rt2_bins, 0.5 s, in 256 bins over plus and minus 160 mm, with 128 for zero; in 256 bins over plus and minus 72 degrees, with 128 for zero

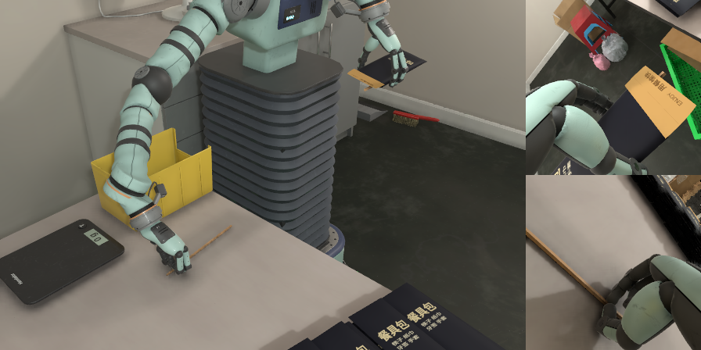R 361 -695 -3, 0 0 -100, 100 7 0, 0, tips 15 31 90, 16 44 91, 5 36 59. L 479 -201 306, -21 1 -98, -98 -6 21, 69, tips 13 1 104, 17 -80 105, 4 -80 105. Camera 1056 -1166 737, -59 61 -53, 73 69 -1

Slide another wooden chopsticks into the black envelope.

0 128 128 134 128 128 128 255 128 128 128 128 128 128 128 128 126 128 128 128 128 128 128 85 128 128 128 128 128 128 128 128 128
